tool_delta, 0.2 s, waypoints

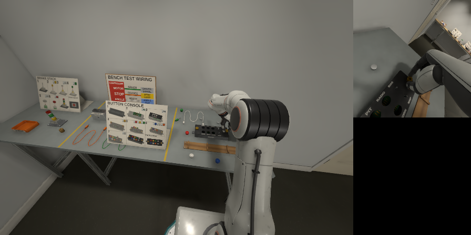R 364 651 611, 2 100 0, 100 -2 4, 6, tips 18 46 177, 25 83 178, 10 64 98, -14 59 89, -31 57 80. Base. Head 8 41. Camera 1578, 0 66 75, 100 0 0

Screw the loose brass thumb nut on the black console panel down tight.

R501500500500500500494t505500500i497501500m500500499r500500500l500500500 B500500500 E499500
